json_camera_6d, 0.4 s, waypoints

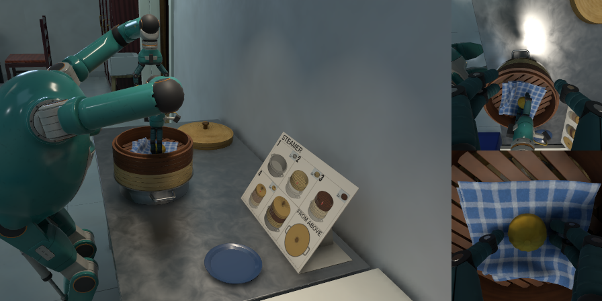R -252 -13 1385, -6 90 42, 7 43 -90, 65, tips 0 -42 146, 12 41 147, -12 40 147. L -296 -254 1475, -6 91 42, 96 -7 28, 79, tips 0 48 146, 12 -47 146, -12 -47 147. Base. Camera 764, 6 -91 -42
{"right": {"position": [-0.252, -0.013, 1.385], "rotation": [0.996, 0.020, 0.089, 0.072, 0.426, -0.902], "gripper": 0.065, "thumb": [0.000, -0.042, 0.146], "index": [0.012, 0.041, 0.147], "middle": [-0.012, 0.040, 0.147]}, "left": {"position": [-0.296, -0.254, 1.475], "rotation": [-0.283, -0.419, 0.863, 0.957, -0.068, 0.281], "gripper": 0.079, "thumb": [0.000, 0.048, 0.146], "index": [0.012, -0.047, 0.146], "middle": [-0.012, -0.047, 0.147]}, "base": [0.000, 0.000, 0.000]}

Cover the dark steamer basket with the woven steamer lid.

{"right": {"position": [-0.251, -0.022, 1.380], "rotation": [0.996, 0.020, 0.089, 0.072, 0.426, -0.902], "gripper": 0.065, "thumb": [0.000, -0.040, 0.146], "index": [0.012, 0.039, 0.147], "middle": [-0.012, 0.039, 0.147]}, "left": {"position": [-0.296, -0.254, 1.475], "rotation": [-0.283, -0.419, 0.863, 0.957, -0.068, 0.281], "gripper": 0.073, "thumb": [0.000, 0.043, 0.146], "index": [0.012, -0.042, 0.146], "middle": [-0.012, -0.043, 0.147]}, "base": [0.000, 0.000, 0.000]}
